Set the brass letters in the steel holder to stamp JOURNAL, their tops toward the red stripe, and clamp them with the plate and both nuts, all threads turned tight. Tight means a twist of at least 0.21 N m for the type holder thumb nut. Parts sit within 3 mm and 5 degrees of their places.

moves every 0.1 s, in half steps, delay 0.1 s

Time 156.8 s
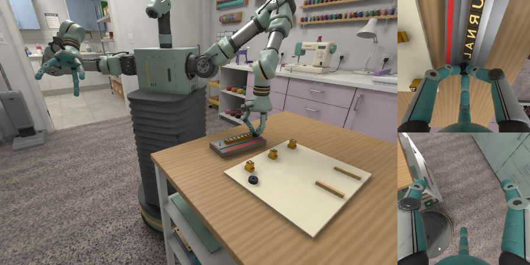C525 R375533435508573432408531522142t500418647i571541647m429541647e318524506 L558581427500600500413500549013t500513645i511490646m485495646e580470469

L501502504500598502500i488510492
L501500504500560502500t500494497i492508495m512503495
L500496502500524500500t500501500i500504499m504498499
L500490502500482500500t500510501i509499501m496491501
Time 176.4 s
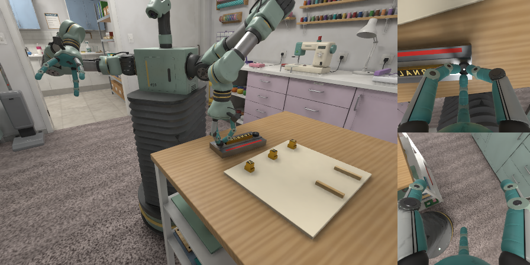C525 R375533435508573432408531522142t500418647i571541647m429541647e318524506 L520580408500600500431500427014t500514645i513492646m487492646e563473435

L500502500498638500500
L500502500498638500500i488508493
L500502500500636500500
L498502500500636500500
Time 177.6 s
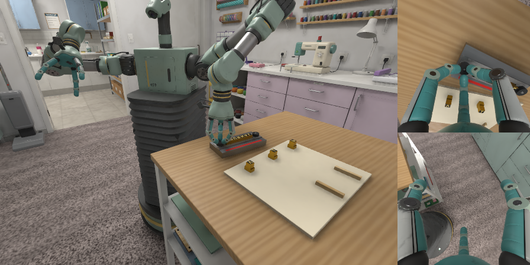C525 R375533435508573432408531522142t500418647i571541647m429541647e318524506 L520580407500600499522501598014t500515645i513492646m487493646e564474435

L501502504500560500500t500496498i492505495m509505495
L501500504502524500500t500500501i498502499m503501499
L503500503502478500500t500503502i502499501m498499501
L503498503500442500500t500504502i503499501m497498501e493496495
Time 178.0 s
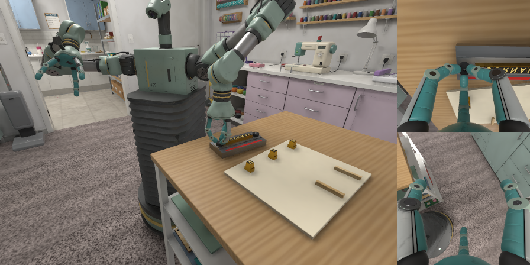C525 R375533435508573432408531522142t500418647i571541647m429541647e318524506 L520580407500600500552500585014t500515645i513492646m487493646e564474435

L501498504500406502500i503498501
L500498502500384502500t500505501i503498501
L500500502500372502500t500501500i501499500
L500498502500368500500
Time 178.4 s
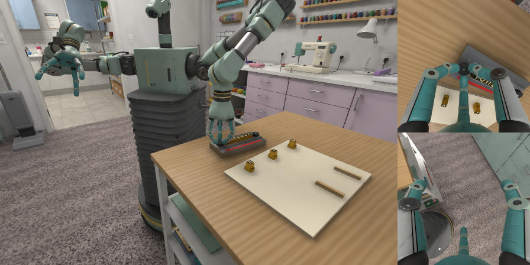C525 R375533435508573432408531522142t500418647i571541647m429541647e318524506 L520580407500600500494500600021t500519647i516491647m484491647e564473435

L500498502500368500500e491496498
L500498502500368500500
L500498502500368500500
L500496502500368500500
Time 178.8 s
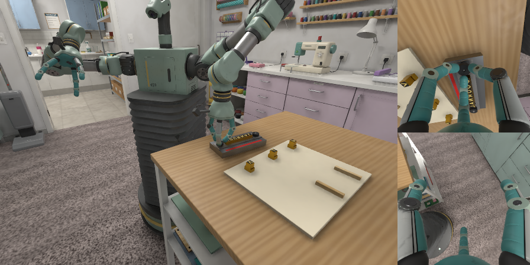C525 R375533435508573432408531522142t500418647i571541647m429541647e318524506 L520581407500600500421500561021t500519647i516491646m484491647e563473435

L502498502500368500500
L502498502500368500500
L500498502500368500500
L500498502500368500500
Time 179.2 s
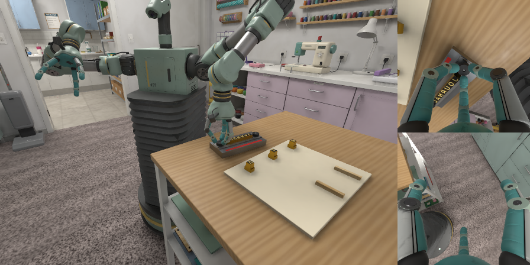C525 R375533435508573432408531522142t500418647i571541647m429541647e318524506 L520581407500600500402500481021t500519647i516491646m484491647e563473435

L500498502500368500500
L500498502500368500500e491494496
L500498502500368500500
L500498502500370500500
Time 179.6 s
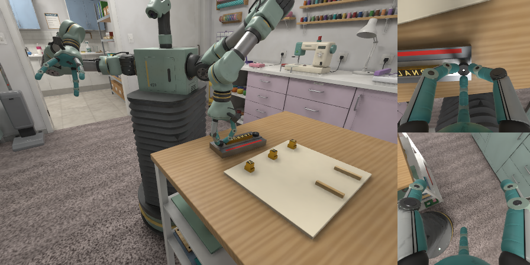C525 R375533435508573432408531522142t500418647i571541647m429541647e318524506 L520580407500600500450500413021t500519647i516491646m484491647e563473435

L500498502500368500500
L500498502500368500500
L500498502500368500500
L500498502500368500500e514514497
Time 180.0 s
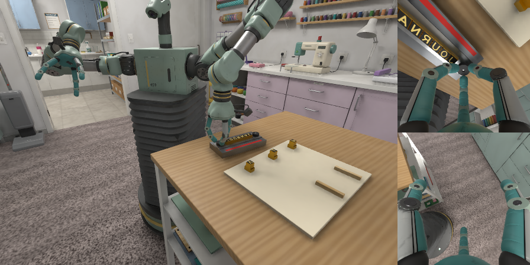C525 R375533435508573432408531522142t500418647i571541647m429541647e318524506 L520581407500600500532500405021t500519647i516491646m484491647e562472435

L500498502500368500500
L500498502500368500500
L502498502500370500500
L500498502500372500500
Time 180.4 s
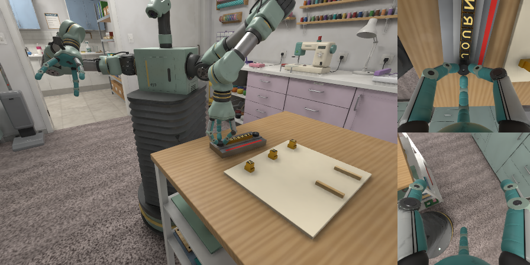C525 R375533435508573432408531522142t500418647i571541647m429541647e318524506 L520581407500600500592500462021t500519647i516491646m484491647e563473435

L500498502500386500500
L500498502500408500500
L500498502500444500500
hold
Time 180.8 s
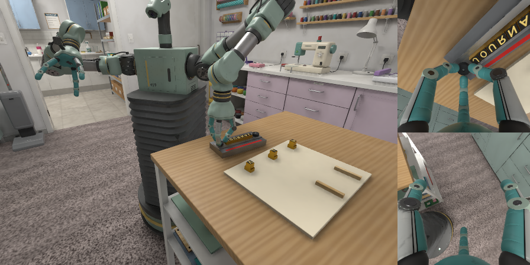C525 R375533435508573432408531522142t500418647i571541647m429541647e318524506 L520581407500600500596500529021t500519647i516491646m484491647e563473435

L500498502500494500500
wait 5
Lt500499500i499501500m501501500
L500500502500504500500t500494498i493504497m508504497
L500500502500530500500
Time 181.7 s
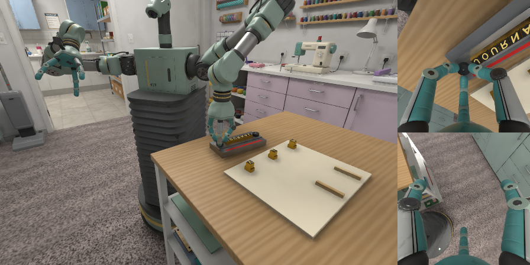C525 R375533435508573432408531522142t500418647i571541647m429541647e318524506 L520581407500600500594500535021t500519647i516491646m484491647e563473435

L500500502500560500500t500494498
L500502502500594500500t500496498i494504497m506503497
L502502502500616500500t500496498i493505496m507503496
L502502502500628500500t500495498i492506496m508504496
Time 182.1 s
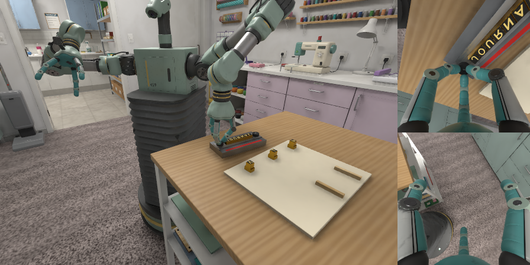C525 R375533435508573432408531522142t500418647i571541647m429541647e318524506 L520581407500600500600500502013t500514645i513491645m487494645e563473435

L502502502500632500500i491506495m510504495
L502502502500634500500t500494497i490507495m511505495
L502502502500634500500t500493497i489508494m512506494
L502502502500634500500t500492496i488508493m513506493
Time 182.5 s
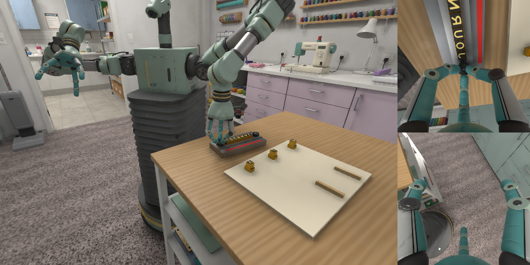C525 R375533435508573432408531522142t500418647i571541647m429541647e318524506 L520581408500600500569500428013t500513645i513491645m487494645e564474435

L502502500498634500500t500491495i487509492m514507492
L502502500498634500500
L502502500500634500500t500490495i485510491m516508491
L502502500500634500500t500489494i484511490m517508490
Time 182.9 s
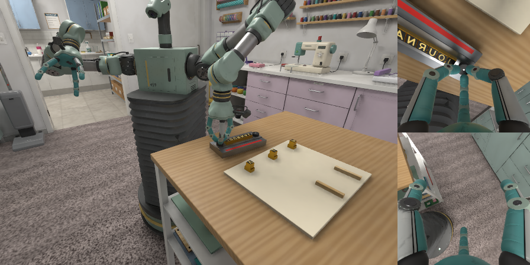C525 R375533435508573432408531522142t500418647i571541647m429541647e318524506 L520581408500600500491500400013t500513645i513491645m487494645e564474435

L500502500500634500500t500488493i483511489m518509489
L500502500498634500500t500487493i482512488m519510488
L500502500498634500500
L500502500500634500500
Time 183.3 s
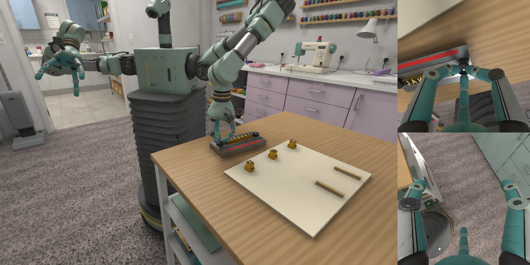C525 R375533435508573432408531522142t500418647i571541647m429541647e318524506 L520581408500600500419500442013t500513645i513491645m487494645e564474435

L500502500500634500500
L500502500500634502500
L500502500500634502500
L498502500500632502500
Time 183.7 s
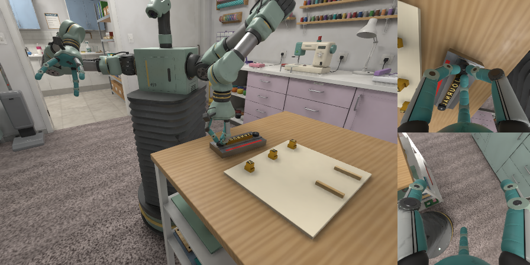C525 R375533435508573432408531522142t500418647i571541647m429541647e318524506 L520581408500600500403500523013t500513645i513491645m487494645e564474435

L498502500498632500500
L498502502498634500500
L498502502500634500500
L498502502500634500500
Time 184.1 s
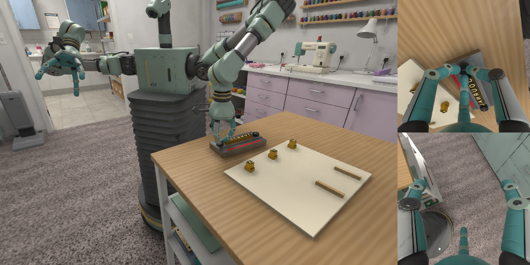C525 R375533435508573432408531522142t500418647i571541647m429541647e318524506 L520581407500600500453500588013t500513645i513491645m487494645e564474435

L498502502500630500500
L500502502500616502500
L500502502500594500500
L500500502500558500500t500491495i487509492m514507492
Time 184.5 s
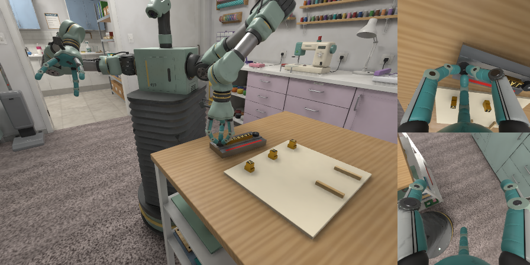C525 R375533435508573432408531522142t500418647i571541647m429541647e318524506 L520581407500600500533500595013t500513645i513491645m487494645e564474435

L500500502500522500500t500499499i496504498m505501498
L500498502500478500500t500504501i502500501m498498501
L500498502500442500500t500505501i503500501m497497501
L501498504500406500500t500505502i504499501m497496501e493496497
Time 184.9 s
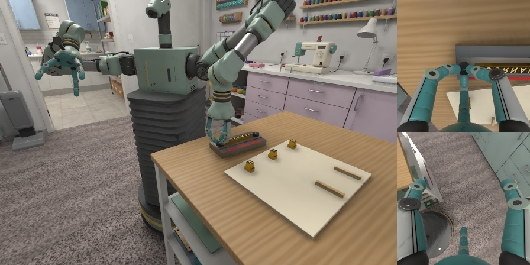C525 R375533435508573432408531522142t500418647i571541647m429541647e318524506 L520581407500600500551500586013t500514645i513492645m487494645e564474435

L500498502500384500500i503498501m498498501
L500498502500372500500t500501500i503498501
L500498502500370502500t500499500i500499500
L500498502500368502500t500499500i499500500
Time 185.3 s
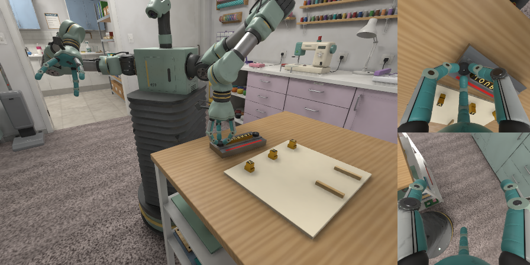C525 R375533435508573432408531522142t500418647i571541647m429541647e318524506 L520581407500600500485500599022t500519647i516491647m484490647e563474435

L500498502500368500500
L500498502500368500500
L500498502500368500500e493496497
L500498502500368500500
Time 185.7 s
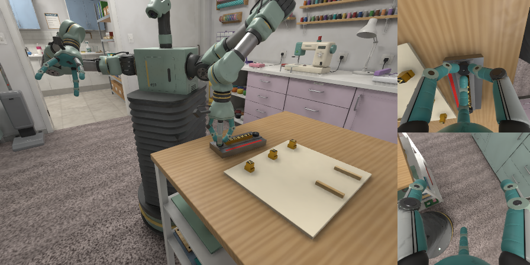C525 R375533435508573432408531522142t500418647i571541647m429541647e318524506 L520581407500600500416500554021t500518647i516491647m484490647e564474435

L500496502500368500500
L500498502500368500500
L500498502500368500500
L502498502500368500500
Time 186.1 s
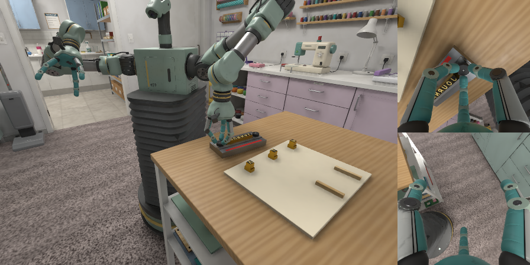C525 R375533435508573432408531522142t500418647i571541647m429541647e318524506 L520581407500600500404500472021t500518647i516491646m484490647e563473435

L502498502500370500500
L500498502500370500500
L500498502500368500500
L500498502500368500500
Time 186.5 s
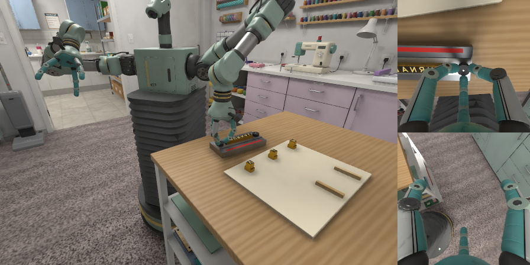C525 R375533435508573432408531522142t500418647i571541647m429541647e318524506 L520581407499600500457500410021t500518647i516491646m484490647e563473435

L500498502500368500500e489494494
L500498502500368500500
L500498502500368500500
L500498502500368500500
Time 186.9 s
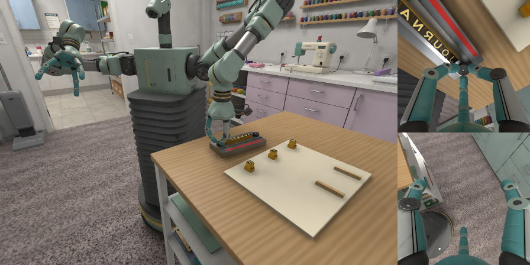C525 R375533435508573432408531522142t500418647i571541647m429541647e318524506 L520581407500600500540500408021t500518647i516491646m484490647e562472435

L500498502500368500500
L500498502500368500500
L500498502500372500500
L500498502500386502500
